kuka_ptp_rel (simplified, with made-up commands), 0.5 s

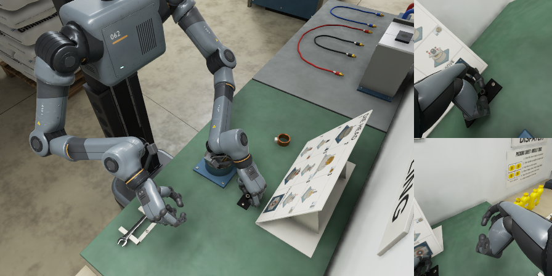R joints -7 32 -8 124 8 -57 87, 571 -283 183, 51 50 -70, 71 -70 1, 9, tips 17 28 108, 26 64 109, 6 44 75, -13 40 66. L joints 47 15 -66 67 17 -54 59, 643 -45 11, 1 1 -100, -97 23 0, 9, tips 17 -28 108, 25 -64 109, 6 -44 75, -13 -40 67. Torso joints 727. Base. Camera 871 -518 918, -43 49 -76, 78 63 -3

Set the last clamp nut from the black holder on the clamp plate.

R: GRIP(8.8)
L: PTP_REL {A1 -0.02, A2 0.05, A3 -0.01, A4 0.21, A5 0.08, A6 -0.03, A7 -0.21}
L: GRIP(0.0)
L: SET_thumb({thumb_x -0.4, thumb_y -5.0, thumb_z -0.6})
L: SET_index({index_x -1.2, index_y 7.5, index_z -0.1})
